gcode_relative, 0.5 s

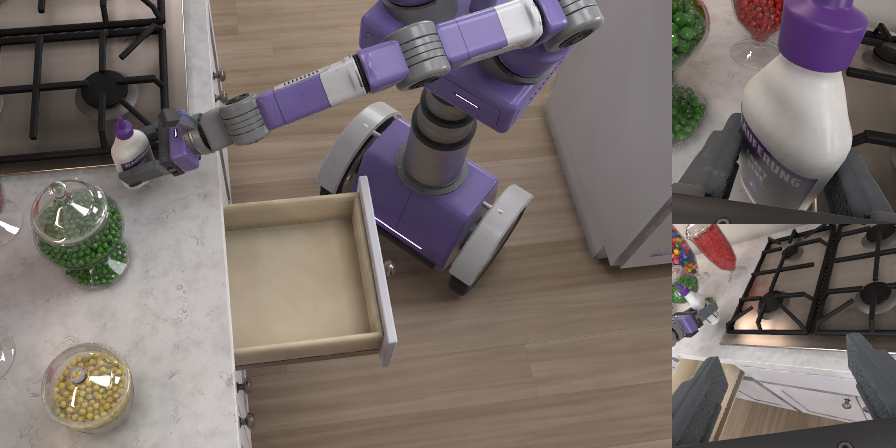R 181 -419 1226, 85 -20 -48, -36 -89 -26, 94. L 717 -264 1000, 65 -65 -40, -71 -70 0, 59. Camera 1088 405 2085, -40 -26 -88, -60 80 4

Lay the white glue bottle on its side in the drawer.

T2 G91 G1 X-0.8 Y1.2 Z6.4 A0.0 B0.0 C0.0 S49.8
